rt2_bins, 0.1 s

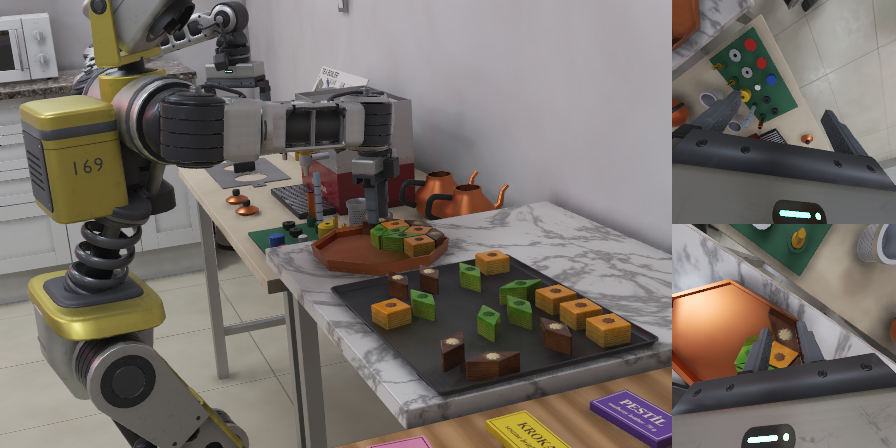R 505 58 44, 0 0 -100, 83 56 0, 35. L 340 301 221, 0 0 -100, -59 81 0, 110. Base. Camera -363 -1350 528, 46 84 -29, 86 -50 -7

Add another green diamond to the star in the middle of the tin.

0 128 121 137 128 128 126 173 128 128 128 128 128 128 0 128 128 128
